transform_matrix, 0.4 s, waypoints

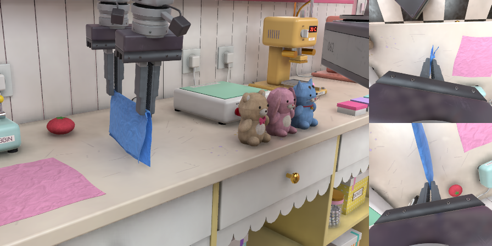R 584 -294 124, 4 -7 -100, 86 52 0, 7. L 488 -134 124, 9 -15 -98, 86 51 0, 7. Camera 376 617 313, 5 -96 -28, -100 -5 2
right matrix: -0.515 0.856 0.043 0.584 0.853 0.517 -0.072 -0.294 -0.084 0.000 -0.996 0.124; gripper: 0.007
left matrix: -0.505 0.859 0.089 0.488 0.845 0.512 -0.151 -0.134 -0.175 -0.001 -0.985 0.124; gripper: 0.007

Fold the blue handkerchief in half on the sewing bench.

right matrix: -0.518 0.854 0.044 0.583 0.851 0.520 -0.073 -0.295 -0.085 0.000 -0.996 0.123; gripper: 0.006
left matrix: -0.504 0.859 0.090 0.488 0.846 0.512 -0.150 -0.134 -0.175 0.001 -0.985 0.124; gripper: 0.006
